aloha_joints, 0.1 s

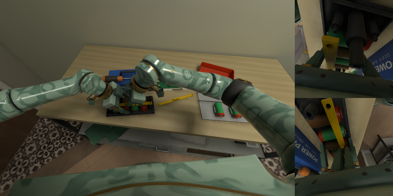R joints 64 18 -73 106 -144 94 142, 404 51 83, 1 43 -90, -100 1 -1, 7. L joints 69 42 -85 107 -118 64 132, 429 72 31, 1 -52 -86, 100 -2 2, 82. Torso joints 319. Base. Camera 139 -6 522, 54 -5 -84, -9 -100 0
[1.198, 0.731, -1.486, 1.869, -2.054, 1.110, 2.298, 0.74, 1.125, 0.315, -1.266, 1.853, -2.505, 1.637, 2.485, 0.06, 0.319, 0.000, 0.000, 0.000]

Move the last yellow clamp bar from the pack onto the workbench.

[1.182, 0.708, -1.502, 1.829, -2.059, 1.106, 2.291, 0.75, 1.127, 0.330, -1.259, 1.857, -2.494, 1.638, 2.474, 0.00, 0.318, 0.000, 0.000, 0.000]
